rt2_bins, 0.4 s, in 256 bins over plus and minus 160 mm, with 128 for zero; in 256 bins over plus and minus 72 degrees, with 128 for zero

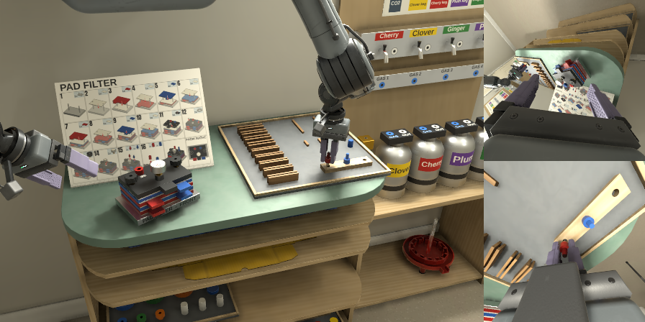R 172 -457 53, 0 0 -100, -47 -88 0, 17. L -138 175 244, 41 -54 -73, 35 84 -43, 94. Base. Camera -954 -77 735, 85 -9 -51, -12 -99 -1

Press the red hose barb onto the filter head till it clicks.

0 120 190 151 128 128 127 255 128 128 128 128 128 128 0 128 128 128
